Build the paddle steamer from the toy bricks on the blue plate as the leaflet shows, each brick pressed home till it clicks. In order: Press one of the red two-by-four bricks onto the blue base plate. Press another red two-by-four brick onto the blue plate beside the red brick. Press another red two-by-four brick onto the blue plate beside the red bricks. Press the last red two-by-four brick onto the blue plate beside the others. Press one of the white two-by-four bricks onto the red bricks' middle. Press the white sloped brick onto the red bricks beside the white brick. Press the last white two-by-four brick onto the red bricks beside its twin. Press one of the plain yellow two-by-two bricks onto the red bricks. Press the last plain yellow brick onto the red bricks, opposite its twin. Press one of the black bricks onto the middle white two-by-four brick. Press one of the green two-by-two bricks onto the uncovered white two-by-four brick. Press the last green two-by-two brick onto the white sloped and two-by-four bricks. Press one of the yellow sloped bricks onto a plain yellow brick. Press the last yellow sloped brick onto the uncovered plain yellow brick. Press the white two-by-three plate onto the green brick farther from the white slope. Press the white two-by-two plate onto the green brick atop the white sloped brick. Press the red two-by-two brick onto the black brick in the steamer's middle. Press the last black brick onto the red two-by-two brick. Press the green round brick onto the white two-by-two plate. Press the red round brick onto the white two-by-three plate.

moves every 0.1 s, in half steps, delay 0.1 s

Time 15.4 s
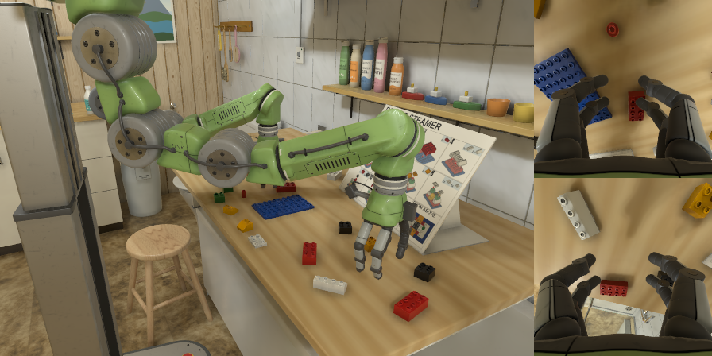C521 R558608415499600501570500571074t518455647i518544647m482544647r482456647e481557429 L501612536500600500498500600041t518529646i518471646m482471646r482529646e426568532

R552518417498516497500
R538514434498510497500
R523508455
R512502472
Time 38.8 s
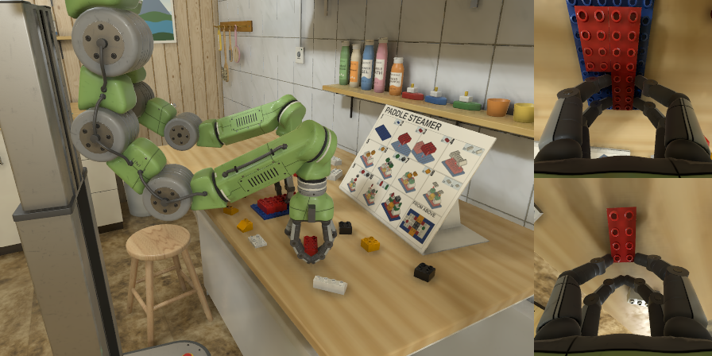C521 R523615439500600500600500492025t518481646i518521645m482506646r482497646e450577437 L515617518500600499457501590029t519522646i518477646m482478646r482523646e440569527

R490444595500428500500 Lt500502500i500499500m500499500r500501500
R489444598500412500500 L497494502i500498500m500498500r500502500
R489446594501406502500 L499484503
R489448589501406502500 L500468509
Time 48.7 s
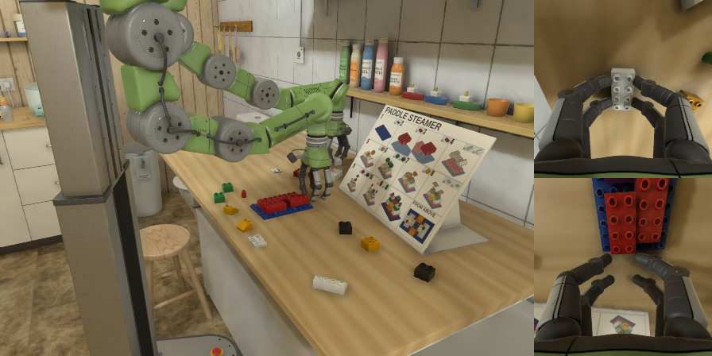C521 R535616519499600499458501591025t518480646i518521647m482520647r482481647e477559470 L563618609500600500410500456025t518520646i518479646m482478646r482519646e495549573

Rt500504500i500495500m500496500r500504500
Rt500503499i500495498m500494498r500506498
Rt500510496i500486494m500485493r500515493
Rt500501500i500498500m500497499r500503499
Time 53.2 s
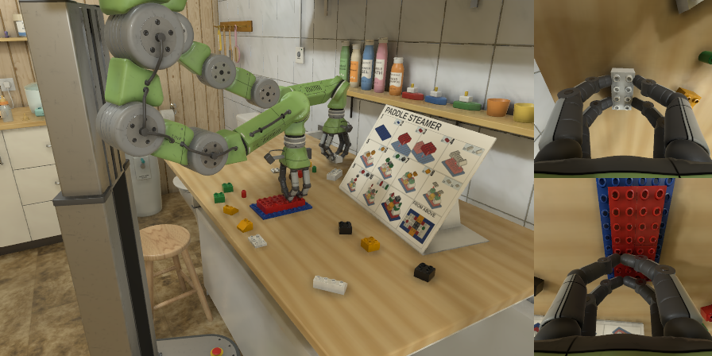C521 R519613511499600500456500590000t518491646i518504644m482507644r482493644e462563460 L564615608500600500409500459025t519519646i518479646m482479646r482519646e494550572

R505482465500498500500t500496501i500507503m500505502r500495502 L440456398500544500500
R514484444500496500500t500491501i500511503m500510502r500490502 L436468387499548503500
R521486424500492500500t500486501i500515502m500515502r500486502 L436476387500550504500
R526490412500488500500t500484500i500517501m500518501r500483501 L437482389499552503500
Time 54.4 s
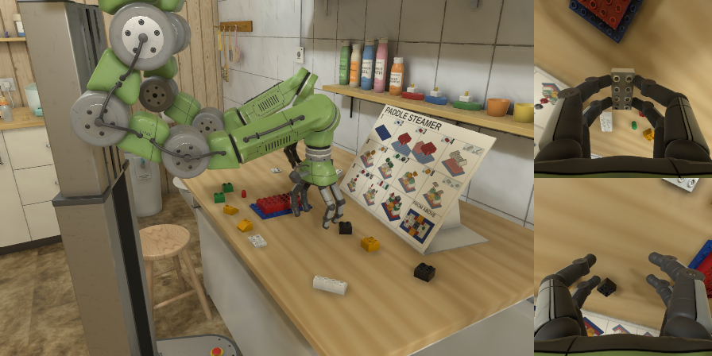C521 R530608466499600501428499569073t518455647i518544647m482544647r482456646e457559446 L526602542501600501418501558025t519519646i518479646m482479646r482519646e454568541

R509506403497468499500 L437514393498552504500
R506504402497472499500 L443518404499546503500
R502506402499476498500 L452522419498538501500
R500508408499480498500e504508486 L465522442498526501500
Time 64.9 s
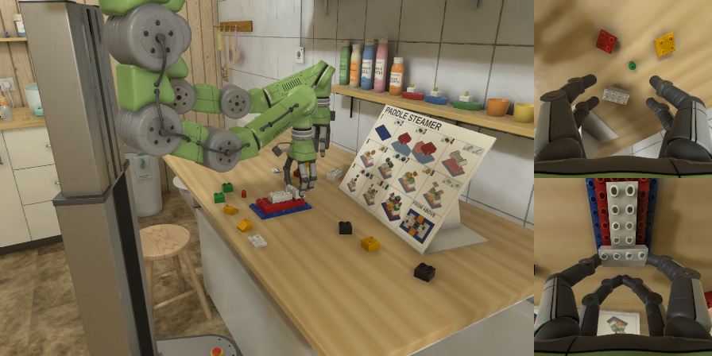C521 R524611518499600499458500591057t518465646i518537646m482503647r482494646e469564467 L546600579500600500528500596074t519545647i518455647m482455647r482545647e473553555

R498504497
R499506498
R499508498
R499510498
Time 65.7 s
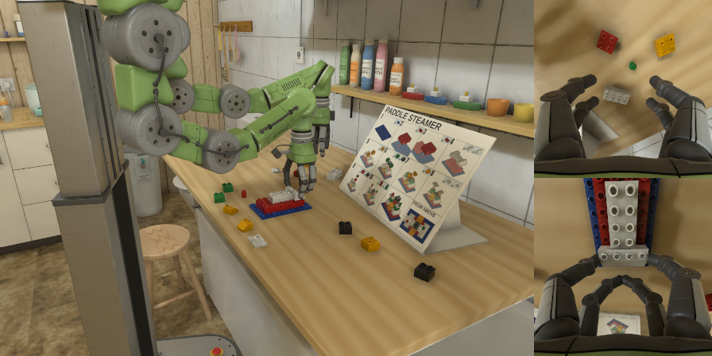C521 R524612518499600499458500591057t518465646i518537646m482503647r482494646e469565467 L545599579500600500528500596074t519545647i518455647m482455647r482545647e474553555

R496526498
R498526497
R498528497
hold
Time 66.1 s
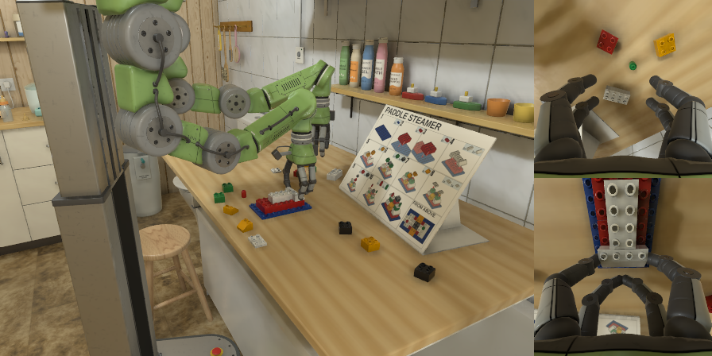C521 R524613518499600499458500591056t519464646i518537645m482503647r482494646e470565467 L545599579501600500528500596074t519545647i518455647m482455647r482545647e474553555

hold
hold
R498512497t500519496i500473494m500475485r500525486
R498500497t500499500i500499500m500499500r500501500
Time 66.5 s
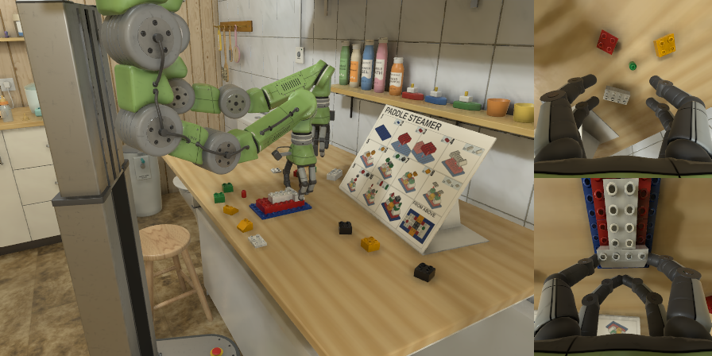C521 R524614518499600499458500591057t519464646i518536645m482503647r482494646e470565467 L545599579501600500528500596074t519545647i518455647m482455647r482545647e474553555

R498498497i500500501m500501500r500499500
Rt500499500i500501500m500501499 L501496497
Rt500499500i500501500m500501499r500499499 L507490489500506500500
R496496498t500498500i500501500m500502499r500498499 L521490481500514500500
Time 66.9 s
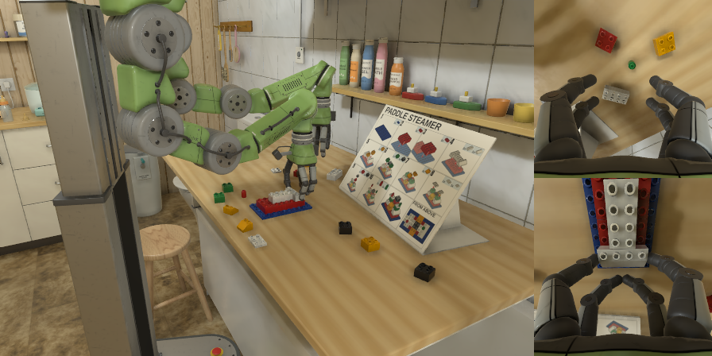C521 R524613518499600499458500591061t519462646i518539646m482506647r482492647e469565467 L546600579500600500528500596074t519545647i518455647m482455647r482545647e474553555

R496484498t500491501i500507501m500511500r500488500 L549506465500526500500
R502466496t500486501i500513501m500522500r500477501 L570528453500534500500
R528444489500506500500i500512500m500527500r500471500 L565548456502530499500
R556428477500514500500t500495500i500506500m500526500r500475500 L547556466501522497500
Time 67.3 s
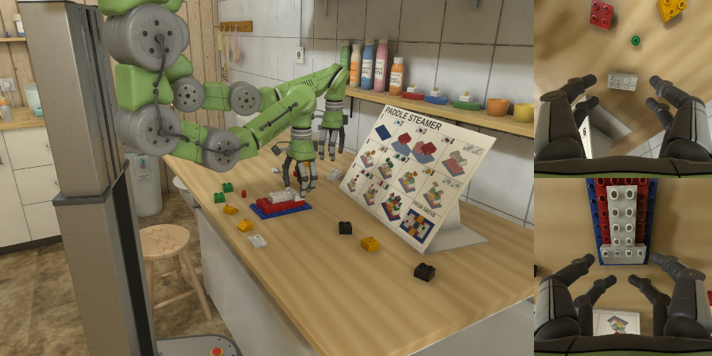C521 R525609518499600499458500591082t519451647i518548647m482520647r482477647e469564467 L557603572499600500547501589074t519545647i518455647m482455647r482545647e482550554

R582438467500520500500t500501500i500501500m500519500 L523550480499514498500
R598458458500522500500t500503500i500498500r500492500 L508534491
R596482459500522500500t500504500i500496500 L498516497
R580496466501518497500t500504500i500495500 L496504498501500497500
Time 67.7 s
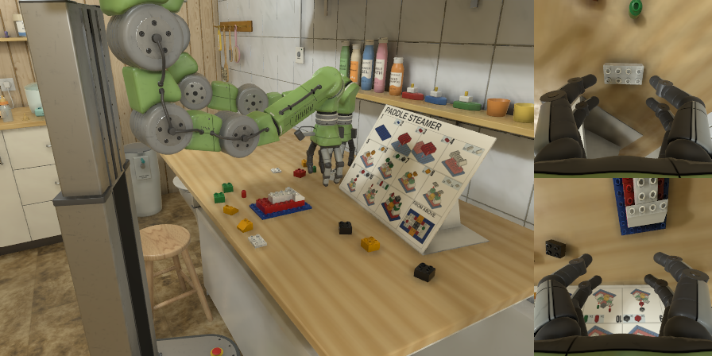C521 R543598511499600500472500596085t519450647i518551647m482542647r482457647e480556469 L562612568499600500554501584074t519545647i518455647m482455647r482545647e487552552

R552510477501512497500t500505500i500495500
R527514487501508497500t500505500i500495500
R508510493
L497498499
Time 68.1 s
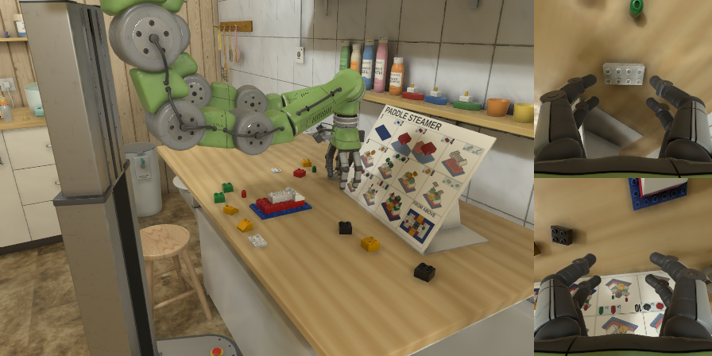C521 R553600507499600500480500598073t519456647i518545647m482543647r482457647e488554469 L562612568500600500554500584074t519545647i518455647m482455647r482545647e486553552

hold
hold
L499510498
L499520498t500498500i500503500m500503500r500497500
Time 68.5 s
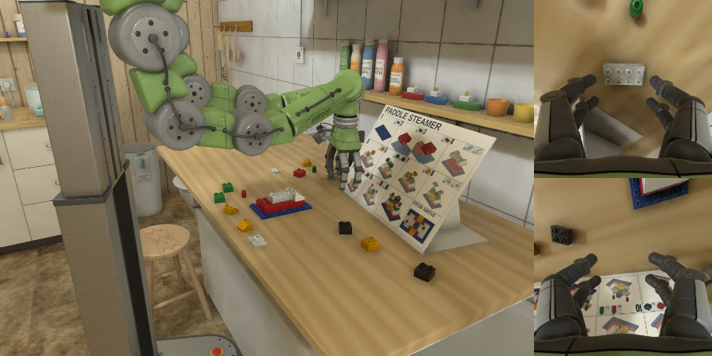C521 R553600507500600500480500598071t519457647i518544647m482543647r482457647e488555469 L562613568500600500554500584074t519545647i518455647m482455647r482545647e486553552

L499524498t500495500i500505500m500505500r500495500
L497520499i500505500m500505500
L496514498t500495500i500505500m500505500r500495500
L496506498t500495500i500505500m500505500r500495500
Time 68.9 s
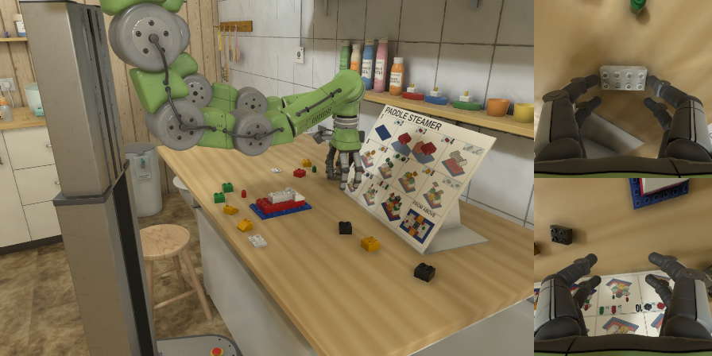C521 R553600507500600500480500598071t519457647i518544647m482543647r482457647e488555469 L562617568500600500554500584066t519541647i518459647m482459647r482541647e486554552

Lt500495500i500505500m500505500r500495500
Lt500500499i500501500m500505500r500495500
Lt500501500m500505500r500495500
Lm500505500r500495500
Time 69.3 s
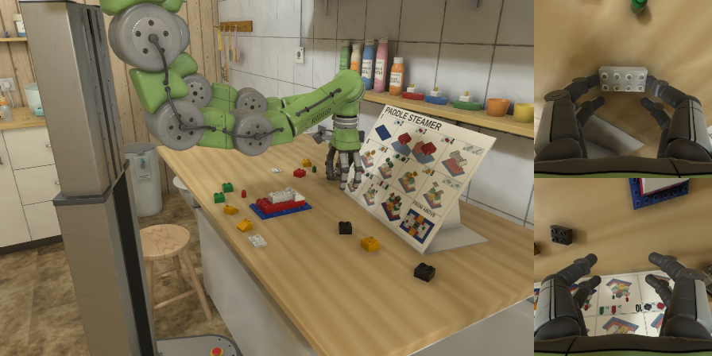C521 R553600507500600500480500598071t519457647i518544647m482543647r482457647e488555469 L562618568500600500554500584062t519539647i518461647m482465647r482535647e486555552

Lm500505500r500495500
Lm500505500r500495500
Lm500505500r500495500
Lm500505500r500495500
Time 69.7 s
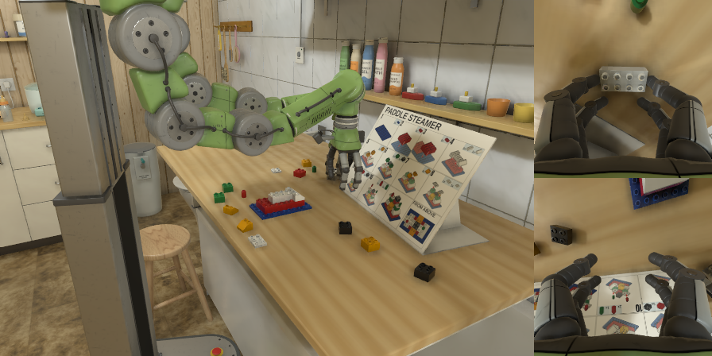C521 R553600507500600500480500598071t519457647i518544647m482543647r482457647e488555469 L562618568500600500554500584063t519539647i518461647m482470647r482530647e486555552

Lm500505500r500495500
Lm500505500r500495500
Lm500505500r500495500
Lm500505500r500495500
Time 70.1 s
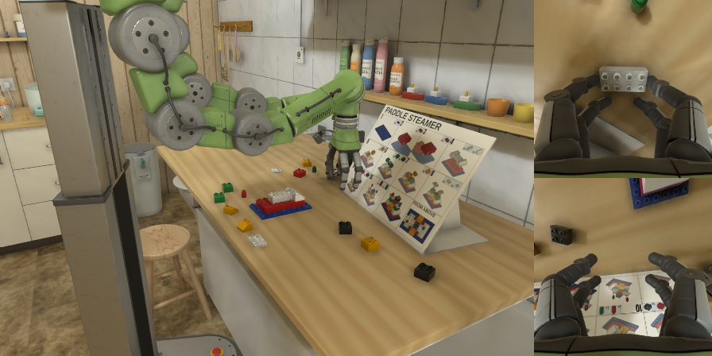C521 R553600507500600500480500598071t519457647i518544647m482543647r482457647e488555469 L562618568500600500554500584063t519539647i518461647m482476647r482524647e486555552

Lm500505500r500495500
Lm500505500r500495500
Lm500505500r500494500
Lm500505500r500494500
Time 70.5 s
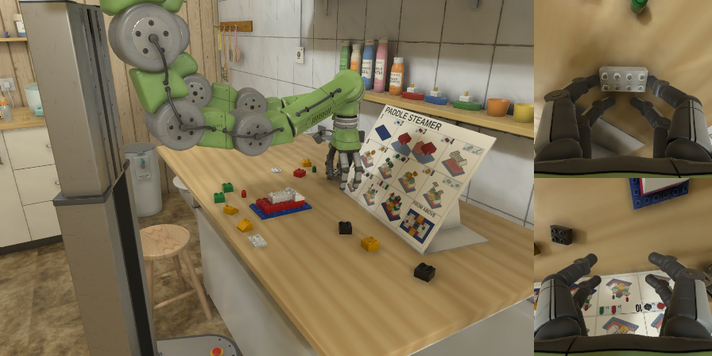C521 R553600507500600500480500598071t519457647i518544647m482543647r482457647e488555469 L562618568500600500554500584063t519539647i518461647m482482647r482518647e486555552

Lm500505500r500494500
Lm500505500r500494500
Lm500505500r500494500
Lm500505500r500494500
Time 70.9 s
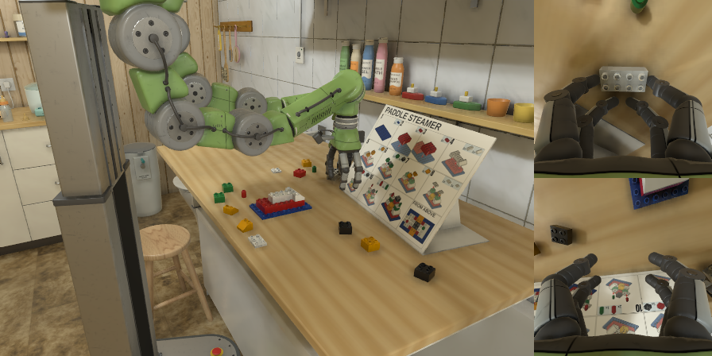C521 R553600507500600500480500598071t519457647i518544647m482543647r482457647e488555469 L562618568500600500554500584063t519539647i518461647m482487647r482512647e486555552

Lm500505500r500494500
Lm500505500
Lt500499500m500501500r500498499
Lt500486497i500520496m500517491r500482490
Lt500472492i500538488m500532478r500467477
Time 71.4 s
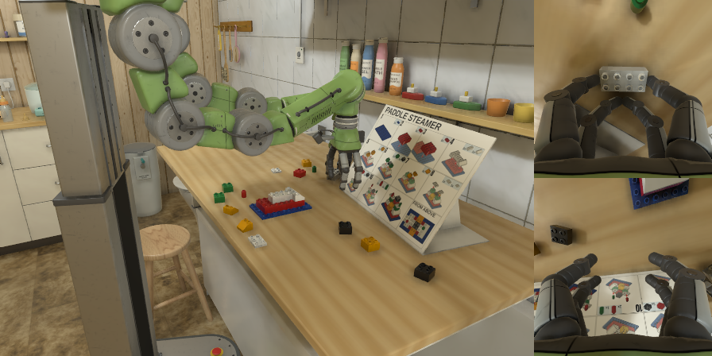C521 R553600507500600500480500598071t519457647i518544647m482543647r482457647e488555469 L562618568500600500554500584060t519538647i518462646m482493646r482505646e486555552

Lt500464487i500549479m500541467r500459466
R498498497t500503500i500497500m500498500r500503500 L497496499t500465488r500460467
R502492492500498500500t500508500i500492500m500492500r500508500 L497482499t500465488i500550479m500541468r500459467
R506482483500496500500t500512500i500488500m500488500r500512500 L496464498500502500500
R513468470500490500500t500511500i500488500m500488500r500512500 L492434486500510500500
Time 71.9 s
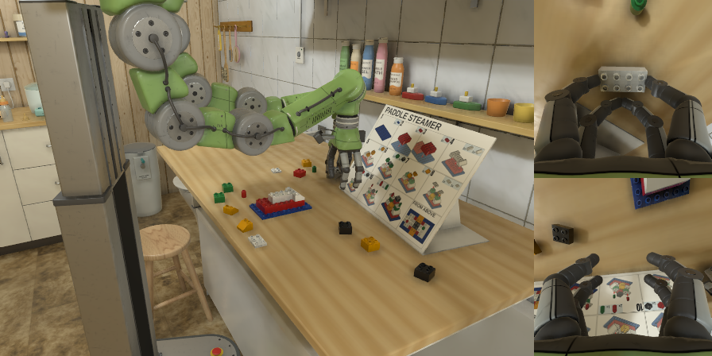C521 R554599506500600500479500598062t519462647i518539647m482539647r482461647e488554469 L562616568500600500554500584057t519536646i518463646m482494645r482503645e486555552

R517460458500484500500t500508499i500488498m500488498r500512498 L482410473500520500500
R518458455500480500500t500502500i500499500m500498500r500502500 L466400453500538500500
R516464459500482500500t500504499i500495499m500494499r500505499 L453404434500554500500
R511474471500490500500t500500501i500501501m500501501r500499501 L442418418501568502500
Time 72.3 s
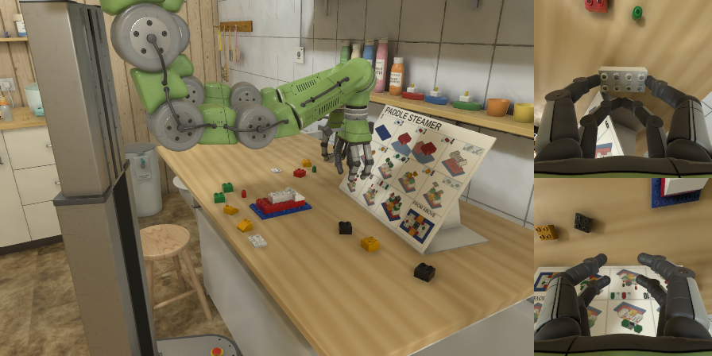C521 R558591499500600500468500595043t519471646i518529646m482528646r482472646e490550466 L557598562501600500569499572057t519536646i518463646m482494645r482503645e483550550

R505484481500496500500m500501500 L437434409499578503500
R501492490t500499500 L434454404500582504500
L433472407499582503500
L441490416499572503500e454498476
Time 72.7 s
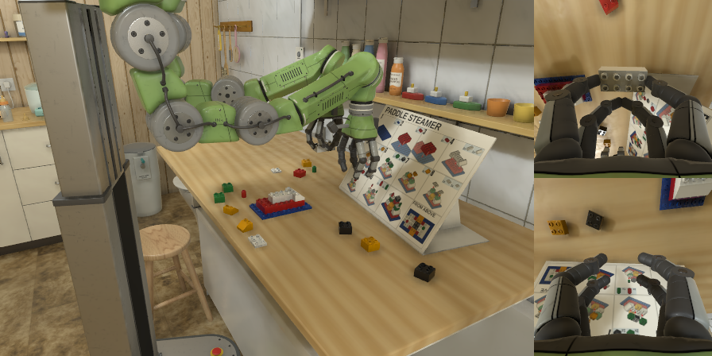C521 R559589495499600500465500594042t519471647i518529647m482529647r482472647e492547464 L545586543501600501597499525057t519536646i518463646m482494645r482503645e471544542

L451504431499560503500
L468514456499538503500
L483518478499520503500
L492514491
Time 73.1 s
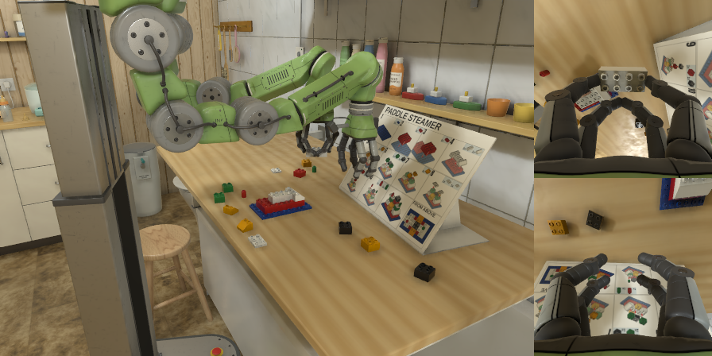C521 R559588495500600500465500594042t519471646i518529647m482529647r482472647e492547465 L537587531501600500599499489057t519536646i518463646m482494645r482503645e462545538

hold
hold
hold
hold
hold
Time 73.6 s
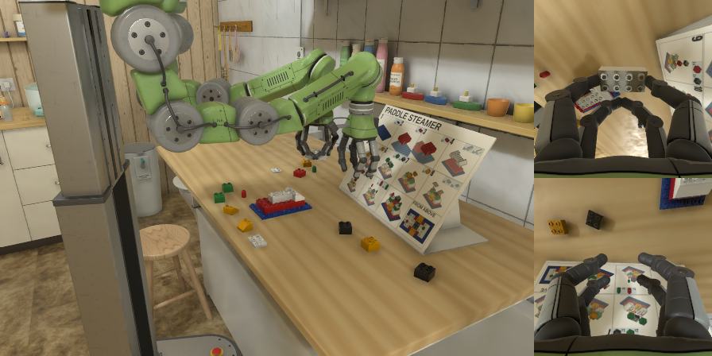C521 R559589495500600500465500594042t519471646i518529647m482529647r482472647e492547465 L536588531500600500599500487057t519536646i518463646m482494645r482503645e462546538

L496500500
hold
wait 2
B496499505
B485495519
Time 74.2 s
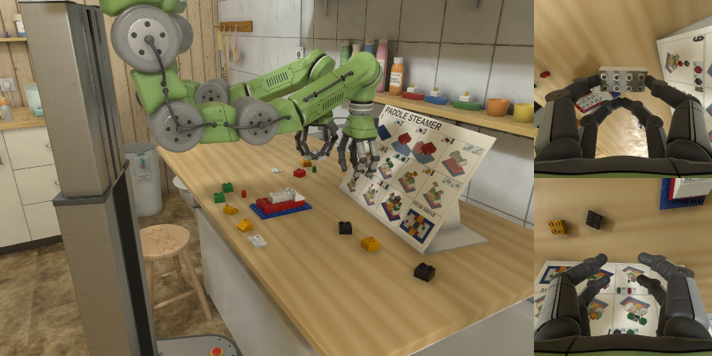C521 R559589495500600500465500594042t519471646i518529647m482529647r482472647e492547465 L536589531500600500599500488057t519536646i518463646m482494645r482503645e462546538

B470489537
B459485549
B457484551
B463487543
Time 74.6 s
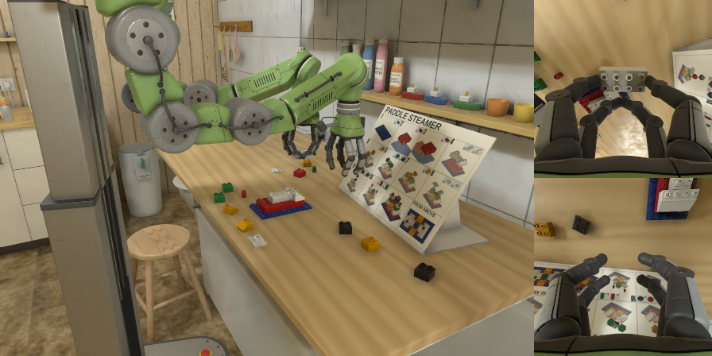C521 R549589504499600500456500590042t519471646i518529647m482529647r482472647e483547466 L523589537499600500600501497057t519536646i518463646m482494645r482503645e446546537

B477493527
hold
R520512507
hold
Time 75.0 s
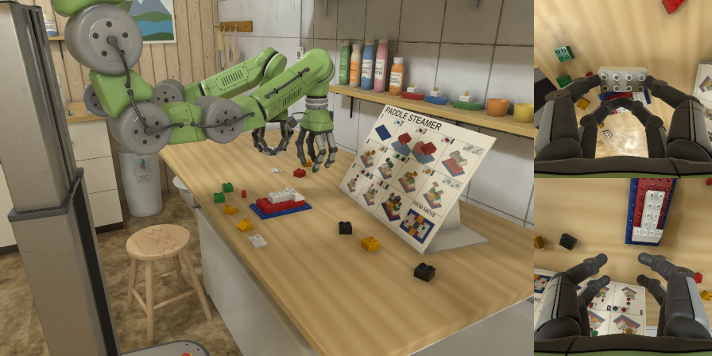C521 R534587508501600500449500586042t519471646i518529647m482529647r482472647e475547467 L505587539501600500600499505057t519536646i518463646m482494645r482503645e433546534

hold
hold
hold
hold
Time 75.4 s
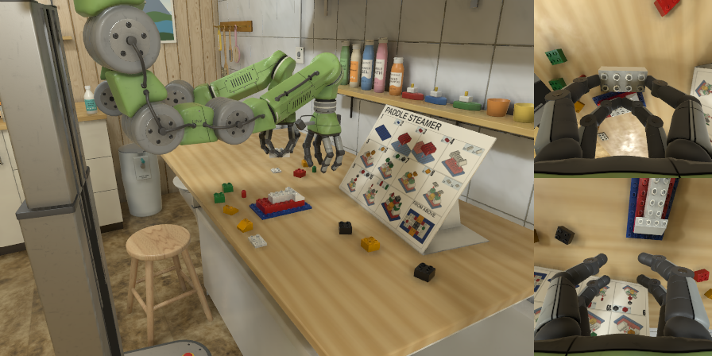C521 R538589510499600500449500586042t519471646i518529647m482529647r482472647e476547467 L509589541499600500600501505057t519536646i518463646m482494645r482503645e433546534

hold
hold
hold
R499500498
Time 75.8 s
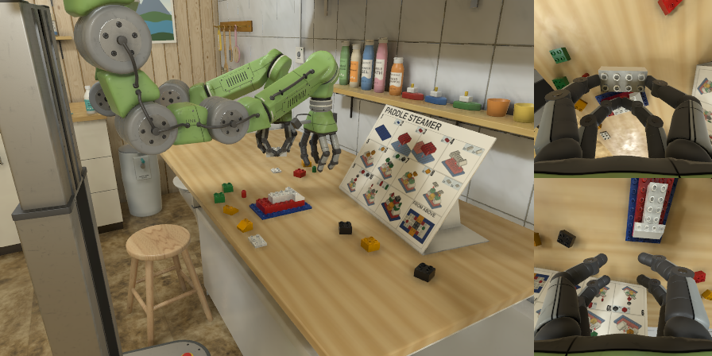C521 R536589509500600500449500586042t519471646i518529647m482529647r482472647e476547467 L508588540500600500600500505057t519536646i518463646m482494645r482503645e433546534

R494504497e500508500 L494504497e500508500
R492512498e501516502 L494512497e502516499
R495516499e504518502 L495516499e503520501
L500510500
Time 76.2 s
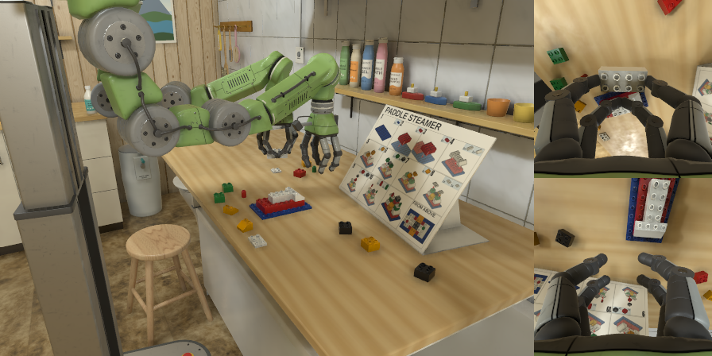C521 R536590509500600500449500586042t519471646i518529647m482529647r482472647e475549467 L508590540500600500600500505057t519536646i518463646m482494645r482503645e433547534

hold
R500500500
hold
hold
